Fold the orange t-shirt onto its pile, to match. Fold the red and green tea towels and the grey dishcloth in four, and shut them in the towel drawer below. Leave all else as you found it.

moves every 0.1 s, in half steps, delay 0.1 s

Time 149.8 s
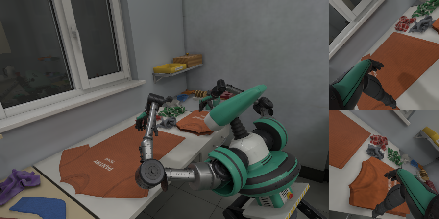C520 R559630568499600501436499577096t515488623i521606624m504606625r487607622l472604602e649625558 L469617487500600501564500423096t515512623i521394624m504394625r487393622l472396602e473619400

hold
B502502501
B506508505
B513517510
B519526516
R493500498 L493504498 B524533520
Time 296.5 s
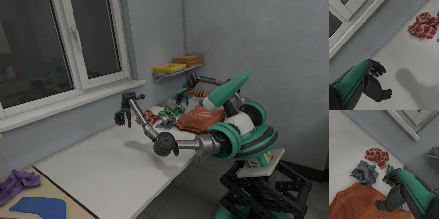C520 R518624603500600500419500559059t515510624i521584626m504584625r488585622l473587609e609605625 L428624530500600500569500428052t515486624i521419625m504420626r488419622l472417609e488624458

B506492518
hold
hold
hold
hold
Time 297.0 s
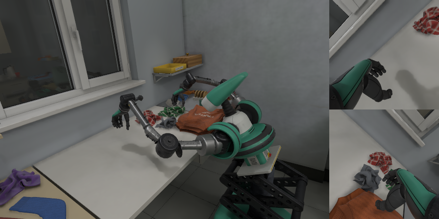C520 R513624602500600500417500556059t515510624i521584626m504584625r488585622l473587609e605605627 L427624524500600500572500431052t515486624i521419625m504420626r488419622l472417609e490624456

hold
hold
hold
R498498507l500499500 L507498512500504500500
R494500517t500501500i500498500m500498500r500499500l500498500 L515500527501506502500t500499500m500501499r500501500l500501500
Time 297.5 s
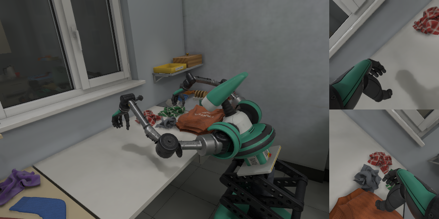C520 R513624602500600500417500556059t515510624i521584626m504584625r488585622l473587609e605606627 L427624525500600500572500430052t515486624i521419625m504420626r488419622l472417609e489624457

R489502528500498500500t500505500m500499500 L524500545501510502500i500501500
R486502535t500503500m500498500r500498500 L530502557503514501500t500498500i500502500m500502500r500502500l500502500
R482502541500498500500t500503500i500499500r500497500l500498500 L536502572503518501500t500496500i500502500m500501500
R477504545500496500500t501508500i500495500m500497500r500496500l500497500 L539504579503520501500t500498500r500502500
R475506546500494500500t500501500i499500500m500499500 L541506583503520503500t500497500i500502500e493498533
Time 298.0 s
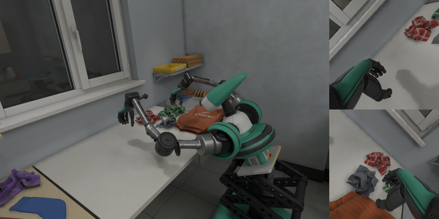C520 R509625612500600500416500554052t515515624i521581626m504582625r488581622l473583609e604608628 L435624541499600502562502421047t515483624i521421625m504422625r488421622l472419609e488625463

R477508545501494502500t500507500i500496500m500497500r500497500l500497500 L539508584503520503500t501493499i500504500m500502500r500502500l500502500e496498534
R475510542501494502500t500499500i500498500l500499500 L539510584505520502500t500499500i500501500m500500501e494498539
R475508542501494502500t500503500m500499500r500497500l500497500 L537510584504518500500t500495500i500503500m500502500r500502500l500502500
R475516540500494500500t500510498i500494499m500497499 L533514581503518501500t499503501i500501500
R472510539500494500500t500501500i500496500m500495500r500497500l500497500 L532510582503518503500t500498500m500501500r500502500l500502500
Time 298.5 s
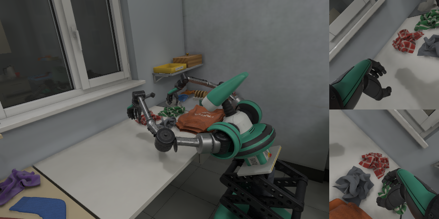C520 R502627623500600500413500549042t515521624i521577626m504579625r488577622l473579609e602611629 L444627563498600505547505412040t515479624i521425625m504423625r488424622l472422609e486624474

R474512533500492500500t500503500i500497500m500498500e488504496 L533512580505518502500t500502500i500501500m500502500
R474514533501492502500t500496501m500499500r500498500 L533514580505516502500
R474518532501492502500m500498500l500499500 L529518581504516500500t500498500m500501500
R472522532501492502500r500499500l500498500 L527520582503516501500t500492499i500503500m500501500r500501500l500501500e507500553
R470526529500490500500r500499500 L526528580504516500500t500499500i501500500
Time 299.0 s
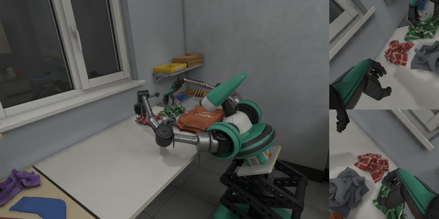C520 R495632632500600500410500543039t515520624i521574626m504574625r488575622l472577609e597614628 L452632584497600508533509406037t515478624i521426625m504425625r488425622l472423609e487625488

R471532526500490500500t500501500i500499500m500499500r500499500 L526532578505516502500t500496500i500503500m500502500r500501500
R470540522501488502500m500499500r500499500 L521542578505514502500t500504500i500500501
R468542523501488502500t499500500m500500501r500499500l500499500 L519542576505514502500t500502500r500501500l501501500
R469540519501488502500t500501500m500499500 L518540570503512501500m500501500
R473536515501490502500t500501500 L517536560503510501500i500500499
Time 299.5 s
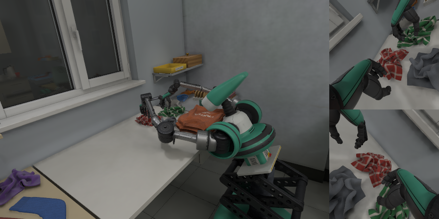C520 R487642638500600500406500533037t515521624i521573625m504573626r488573622l472575609e591619626 L457642604498599512521512403036t515478624i521427626m504427625r488427622l473424609e490629502

R482528509500492500500t501500500 L511528545503508501500
R488520507500494500500 L508520531503506501500
L504508516
R497502499 L502502506
Rt499500500
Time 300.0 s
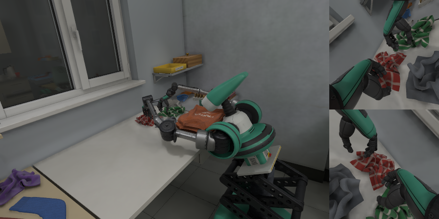C520 R484646639500600500404500529037t516521624i521573625m504573625r488573622l472575609e588622626 L459646612498599513517513402036t515478624i521427625m504428625r488427622l473425609e492630509

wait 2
R499502498500502500500 L500502500
R499504496500506500500 L500504500
R495510493500510500500 L501508502
R495514493500514500500 L500510504497500499500
R493518492500516500500 L500512504496500500500
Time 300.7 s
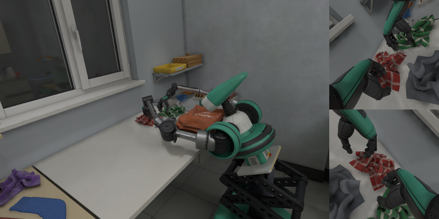C520 R483648639500600500406500533037t515521624i521573625m504573625r488573622l472575609e588622625 L459648612498599513517513402036t515478624i521427625m504428625r488427622l473425609e492631509

R493518494502518499500 L500514506496500500500
R495518491502516499500 L500516504496500500500
R495520493500514500500 L500516504496500500500
R497522497500512500500 L500516504
R497522497500510500500 L500518506496500500500
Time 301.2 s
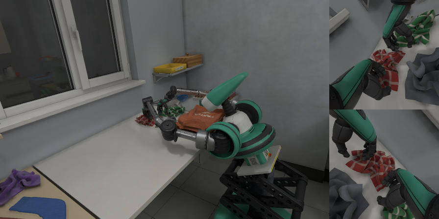C520 R481653637500600500411500546037t515521624i521573625m504573625r488573622l472575609e587623625 L459652613499600509517509402036t515478624i521427625m504428625r488427622l473425609e494632512

R499524496500510500500e498502501 L500518504
R499526496500508500500e501500502 L500516504e502498506
R500522500500508500500 L499518503498500501500
R498518501 L499516503496500500500
R495516504500502500500 L501520504
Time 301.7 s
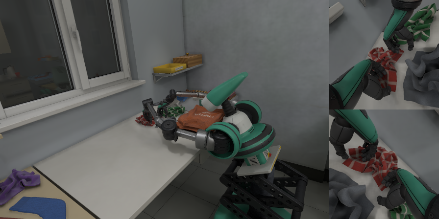C520 R481659637500600500415500553037t515521624i521573625m504573625r488573622l472575609e586624625 L458657614499600506517506402036t515478624i521427625m504428625r488427622l473425609e495632514

R492510512 L500520504496500500500
R489504517 L499516503
R490500519
R489500517 L502502499
R491500514
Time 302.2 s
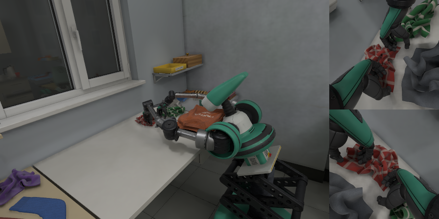C520 R478661640500600500415500553036t515521624i521573625m504572625r488573622l472575609e583625623 L458661615499600504517504401036t515478624i521427625m504428625r488427622l473425609e495633516

R492500512
R495500508
R497500503
hold
hold
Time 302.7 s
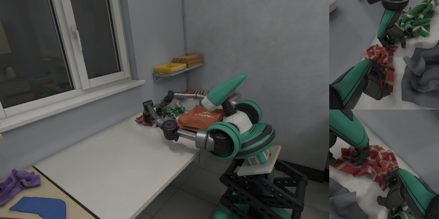C520 R477661642500600500415500553036t515521624i521573625m504572625r488573622l472575609e582626622 L458661615499600504517504401036t515478624i521427625m504428625r488427622l473425609e495633516

Rm500501501
Lm500499501
hold
R499496498500504500500
R500486496499508496500 L502498499
R502482493496512495500m500501500 L501498497
R505486490496514495500 L500498496
R508496486499514496500m500500499 L500500496m500500499
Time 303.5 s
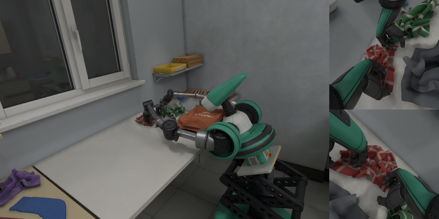C520 R477659641502600498419503559037t515521624i521573625m504573626r488573622l472575609e580624620 L458661615499600504517504401036t515478624i521427625m504427626r488427622l473425609e495633515

R507500484499516496500 L501502497
R506504487499514498500 L501502497
R503510490 L501502497
R500512496
hold
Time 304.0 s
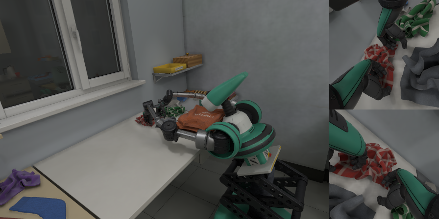C520 R478661638504600497425505566037t515521624i521573625m504573625r488573622l472575609e580624620 L458661614499600504517504402036t515478624i521427625m504427625r488427622l473425609e494634514

L500500500
hold
hold
R502500499
R502502499 L500502500
R502504499 L500504500
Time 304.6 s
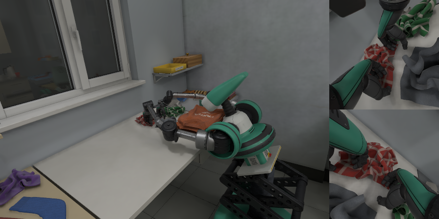C520 R478661638504600497425505566037t515521624i521573625m504573625r488573622l472575609e580624620 L458662614499600504517504401036t515478624i521427625m504427625r488427622l473425609e494634514

R500506500 L502506499
R500506500 L502506499i500499500r500502500l500502500
R500508500 Lt500496500i500501500m500501500r500505500l500505500
R502508499t500502500i500499500r500496500l500496500 Lt501488498i500506500m500503500
R505508496t501507499i500496499m500499500r500494500l500495500 Lt502478495i500511498m500506499
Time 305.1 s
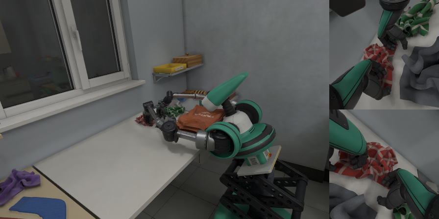C520 R478662638503600497425504566036t515521624i521573625m504573625r488572622l472574609e580625620 L459662614499600504517504402031t515474624i521428625m504428625r488431622l473429609e494634514

R507508495t500503500i500497500m500497500r500498500l500498500 L500506500t503474491i500515496m500508498r500502500l500502500
R507506495t501506499i500496500m500498500r500497500l500497500 Lt502480492i500513496m500508498r500504500l500504500
R507506495t500500501i500500501r500499500l500499500 L500506500t501488495i500510498m500507499r500505500l500505500
R507506495t500501500r500497500l500497500 Lt500496500r500505500l500505500
R509506496t500508498i500496499m500498500r500497500l500497500 Lt500495499i499507499m500504500r500504500l500504500
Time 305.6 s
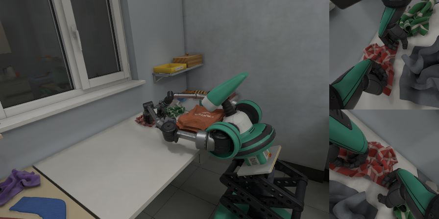C520 R480662637503600498425504566029t515526624i521570625m504571625r488567622l472570609e582624622 L459662614499600504517504402000t517451617i521442622m504439623r488437622l473434609e494635514

R500500500500500500500t500501500i500497500m500496501r500499500l500499500 L500500500500500500500t498517508i500494503m500497503r500501500l500501500
Rt500506499i500496499m500499500r500499500l500499500 Lt498513506i500495502m500496502r500502500l500502500
R496500500t501512497i500493499m500498499r500499500l500499500 L498502501t500500501i500501500m500500501r500503500l500503500
Rt502522493i500489497m500496498r500497500l500497500 Lt502481492i500509497m500505498r500504500l500504500
Rm500495499 Lt503477489i500511496m500506498
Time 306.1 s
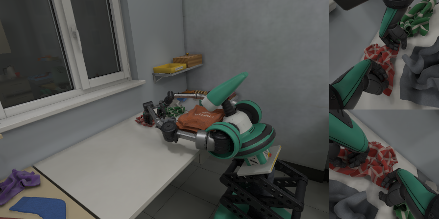C520 R480662637503600498425504566007t516542621i521560624m504566624r488565622l472567609e582625622 L458662614499600504517505402000t516454620i521443623m504440624r488441622l473439609e494635514

Rt499485504i500506502m500500502r499500500l501500500 Lt502485493l500502500
Rm500502502r500504500l500503500 Lt499517505i500494502m500495503r500496500l500496500
Li500493503
Rt499493501m500502500
Ri500502500m500501500 Li500494502m500497501
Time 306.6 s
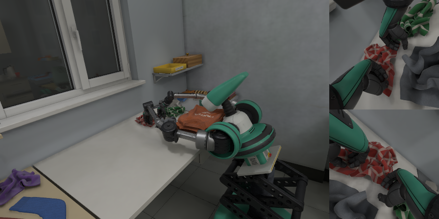C520 R480662637503600498425504566024t515527624i521566625m504566625r488567622l472568609e582624622 L458662614499600505517505402011t515466624i521439625m504439625r488438622l472436609e494634514

Li500495502m500497501
Ri500502500
Li500495501
hold
L500504500i500501500m500501500r500504500l500503500
L499496498500502500500t501494498i500506498m500502499r500507500l500507500
L501488497502506499500t501492498i500506499l500506500
L501484497504508500500t500497499i500503499m500500499r500501499l500501500
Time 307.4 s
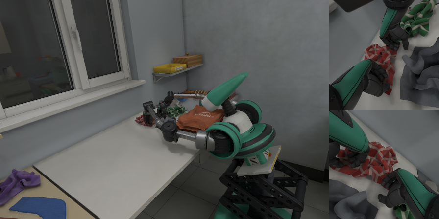C520 R480662637503600498425504566025t515527624i521567625m504567625r488567622l472569609e582625622 L458661614499600505516505401010t515465623i521441625m504439625r488442622l472440609e494634514

L499486496505508502500t500507502i500494501m500496501r500492499l500493500
L499490496507510502500t499512502i500490501m500493501r500489500l500490500
L498494494508510499500t500509502i500493501m500496501r500492500
L498498494508510499500t500507500i500494500m500495500r500494500l500493500
L497506497506508500500
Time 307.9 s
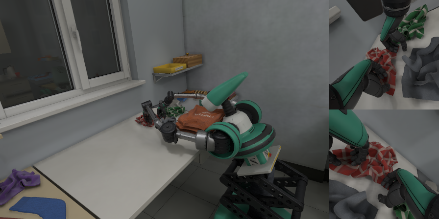C520 R480662637503600498425504566025t515527624i521567625m504567625r488567622l472569609e582624622 L458659613499599511508511401024t515472625i521434626m504434625r488433622l472432609e493636511

Ri501501501 L497512499504508500500
L498516501r500499500
L500512500
L500504500500502500500
R500502500i500501500
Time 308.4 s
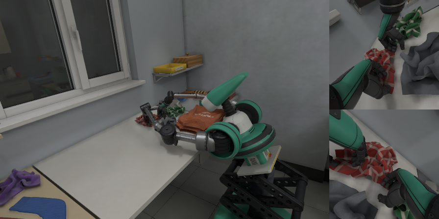C520 R480662637503600498425504566025t515527624i522566626m504567625r488567622l472569609e582624622 L458661613500599513503514401029t515475624i521431625m504431625r488430621l472429609e492638510

hold
Ri499501500 L500500500
hold
L500504500
L500508500
L500510500
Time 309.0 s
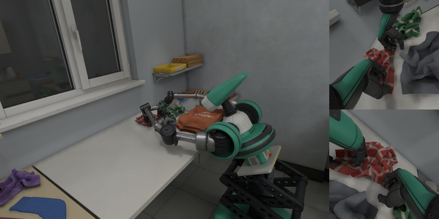C520 R480662637503600498425504566025t515527624i521567625m504567625r488567622l472569609e582624622 L458661613500599514502514401029t515475624i521431625m504431625r488430621l472429609e492638510

L501510502
hold
Lt500501501
L498510501m500499500
Lt501501501
hold
Ri501500500 Lt501502500
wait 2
Lt501500500r500503500l500503500
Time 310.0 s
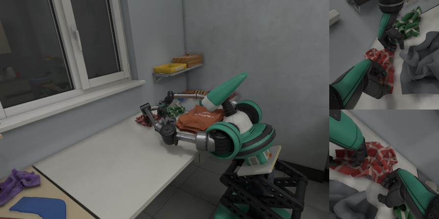C520 R480662637503600498425504566025t515527624i522567625m504567625r488567622l472569609e582625622 L458661613499599513502513401030t515475624i521431625m504431625r488430621l472429609e492638511

Lt501493499i500503499m500501500r500506500l500505500
Lt501487497i500507498m500503499r500505500
Lt502483496i500509498m500504499
Ri499500500 Lt502482494i500510497m500506498r500502500l500502500
Li500508498m500505499r500502500l500502500
L500504500t500495499i500504500r500503500l500503500
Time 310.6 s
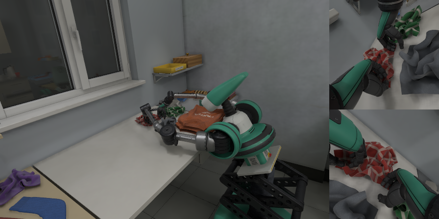C520 R480662637503600498425504566024t515527624i521566625m504567625r488567622l472569609e582625622 L458663614500599513502514401002t517456619i521441623m504436623r488436621l472434609e492638511

L500506500t499502502i500501501r500503500l500503500
Lt499507503i500499501m500500501r500503500l500503500
Ri500501500 L500508500t499508503i500498501m500500501r500503500l500503500
L500510500t499508503i500497501m500500501
Lt500506503
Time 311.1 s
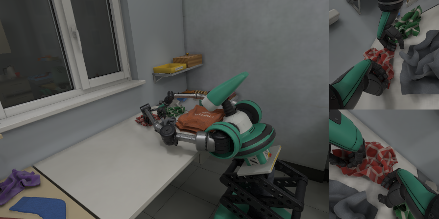C520 R480662637503600498425504566025t515527624i521567625m504567625r488567622l472569609e582625622 L458662614499599514503514401006t516460622i521442624m504438624r488441622l472439609e492639510

Lt500506502i500496502m500499501r500501500
Lt500507502r500501500l500501500
Ri501500501
Lt499507502i500497501r500499500l500498500
Lm500501501r500496500l501496500
Ri500501500 Lt499508503i500497501r500495500
Lt499505502i500499501m500502500r500499500l500499500
Lt500499500i500501500m500501500r500505500l500504500
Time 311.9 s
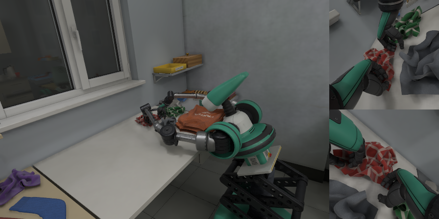C520 R480662637503600498425504566025t515527624i521566626m504567625r488567622l472569609e582625622 L458662614499599514502514401009t515463623i521440625m504438625r488438622l473436609e492638511

L500512500t501491497i500506498m500503499r500506500l500505500
L500510500t501489496i500507497m500504498
Ri500501500 Lt502486495i500509497m500504498l500502500
Lt501487495i499508498m500504499r500501500
L499510498t502486493i499509497m500504499
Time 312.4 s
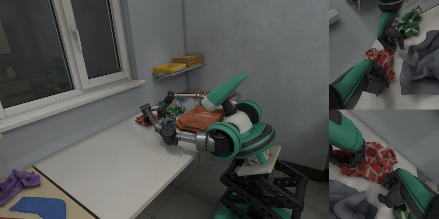C520 R480662637503600498425504566024t515527624i521566625m504567625r488567622l472569609e582625622 L458662614499599514503514401000t516452619i521445623m504443623r488443622l472441609e492639511

Ri500501500 Lt502487493i499510496m500504499r500502500l500502500
L497510499t503487494i500511496m500504499
Lr500502500
Lt504487494i499512495r500502500l500502500
Lt503486493i498513495m501504499r500502500
Lr500502500l500502500
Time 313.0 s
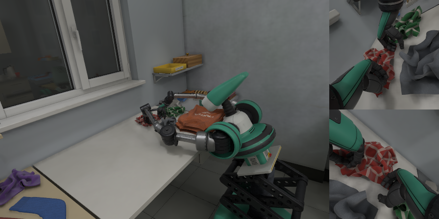C520 R480662637503600498425504566025t515527624i521567625m504567625r488567622l472569609e582625622 L458662614500599514502514401000t515450619i521445624m504446623r487446622l472444610e492639510

hold
Li500514495
hold
Lt504485493
Li499514494m500504498r500501500l500501500
L500512500
Ri499500500 Lr500502499
L500508500t504484492m500505498
L500500500
L499488498500500500500i499515494r500501500
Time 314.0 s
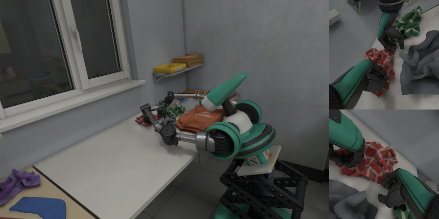C520 R480662637503600498425504566025t515527624i520566625m504567625r488567622l472569609e582625622 L458662614500599514503514401000t515450620i521445625m504446624r487448621l472447609e492638511

L500472496502500499500l500501500
Ri501501500 L500454494504500500500i498515494
L501444491506498500500r500501500
Ri501501501 L501442487511498500500m501505498
L501442480515496501500
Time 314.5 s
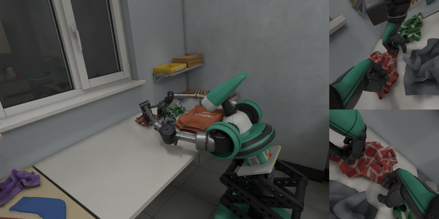C520 R480662637503600498425504566024t515527624i521566625m504567625r488567622l472569609e582624622 L458653612500598517503517402000t514450620i522446625m504447623r487449622l472447609e491635508

L501442476517494500500t504484491
L501442474517492500500
L500442477518492502500e486494454
Ri500502500 L500442477518492502500e488492458
L498442477518492502500e490492463
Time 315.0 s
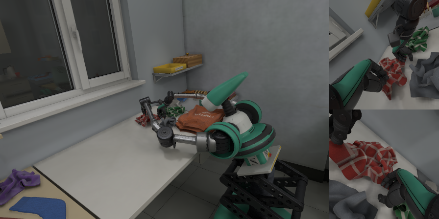C520 R480662637503600498425504566024t515527624i521566626m504567625r488567622l472569609e582624622 L458637607497595532509533406000t514450620i522446625m505447623r487450622l472448609e487634496

L498442479517494500500
L497444480515494501500
L497450482515494501500
L496460484513494501500t504483491
L498470490509496501500
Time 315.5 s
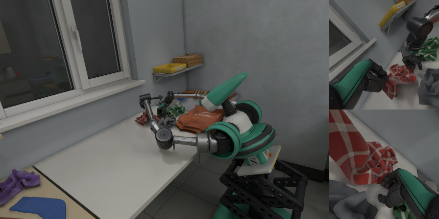C520 R480662637503600498425504566024t515527624i521566625m504567625r488567622l472569609e582624622 L457623602493589545514546412000t514450620i522447625m505447623r487450622l472448609e486634490

L498480494505498502500i498514494m500505498
L499490498503500501500
hold
Ll500501500
hold
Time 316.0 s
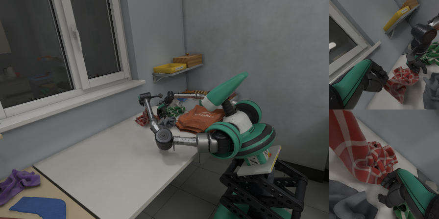C520 R480662637503600498425504566024t515527624i521566625m504567625r488567622l472569609e582624622 L457619601492587548515549414000t514450620i522447625m504447623r487450622l472448609e486633489

hold
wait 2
R502496499501498502500 L497490499504498500500
R505490496503498503500t500498500i500504500m500502500r500501500l500502500 L493480498509498501500
R509478495507496506500 L489466498514496503500
R512468491507494508500t500497500m500503500r500502500l500503500 L486456497519496504500
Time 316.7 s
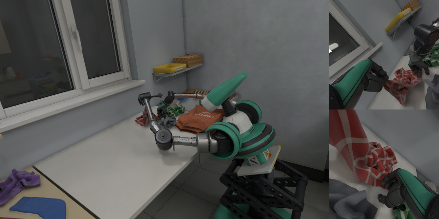C520 R480660637501600500424501565028t515526624i521570625m504568625r488568622l472570609e584624623 L455616601491584553515554417000t514450620i522447625m504447623r487450622l472448609e486633488

R518460491508490510500r500503500l500503500 L486448492521496505500
R522456491506486510500t500497500i500501500m500503500r500503500l500503500 L487446488521494505500e498494484
R532450494506484510500i500501500 L489444487521494505500
R539444496506484510500t500497500i500502500m500502500r500502500l500502500 L491444487521494505500
R544442496505480509500i500502500m500502500r500502500l500502500e558486523 L492446486519494505500
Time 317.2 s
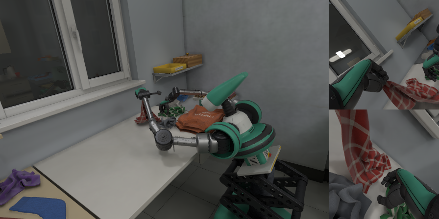C520 R487648635491599506418489556034t515522624i521571625m504572625r488572622l472574610e595621629 L452601599485573567517569429000t514450620i522447625m504447623r487450622l472448609e485632485

R547444495505478507500t500498500i500502500m500502500r500503500l500503500e555486520 L492448484519494504500
R549444494503478507500t500498500i500502500m500502500e554488518 L492448484519496504500
R549448494502476506500t501498500i500502500m500502500r500502500l501502500 L492450484517496504500
R547450493501474504500 L493450481517494506500
R545452489501472504500t500498500i500502500m500502500r500502500l500502500 L494450479517494506500
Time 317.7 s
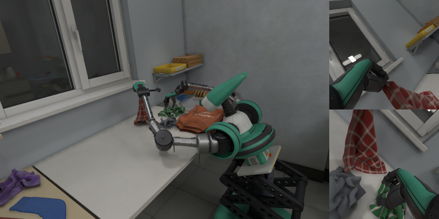C520 R498634634484598507409482537040t515520624i521574625m504575625r488575622l473577610e609619634 L449588595478561577517580442000t514450620i522447625m504447624r487450622l472448609e485632483

R546454485500472504500i500501500m500501500r500501500 L495454476517494504500
R546456485499470503500i500501500m500501500r500501500 L496456474515494505500
R544460485499470503500t500499500 L497460475512494504500
R537466486501474502500 L498466477512494504500e500492483
R530476488500480500500 L499474481510496503500
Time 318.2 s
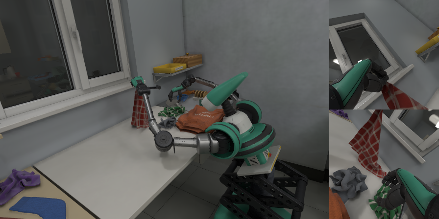C520 R510624630479598503403479513043t515518624i521576625m504576625r488576622l472578610e619620636 L448577589472550582516587453000t514450620i522447625m504447624r487450622l472448609e485631479

R520484490499486498500 L501482485505498502500
R511492496497492499500 L499492492503498501500
L499496498
hold
hold
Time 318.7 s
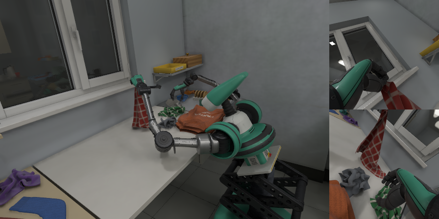C520 R512622629479598501402479506043t515518624i521576625m504576625r488576622l472578610e620620636 L448574587470547583516588456000t514450620i522447625m504447624r487450622l472448609e485631478

hold
hold
hold
hold
hold
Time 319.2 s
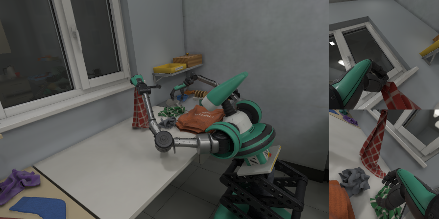C520 R512622629480598501402479506043t515518624i521576625m504576625r488576622l472578610e620620636 L448574587470547583516588456000t514450620i522447625m504447624r487450622l472448609e485631478

hold
hold
hold
hold
hold
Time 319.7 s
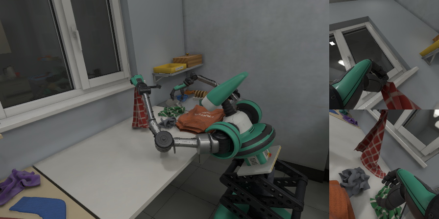C520 R512622629480598501402479506043t515518624i521576625m504576625r488576622l472578610e620620636 L448574587470547583516588456000t514450620i522447625m504447624r487450622l472448609e485631478

hold
hold
hold
hold
hold
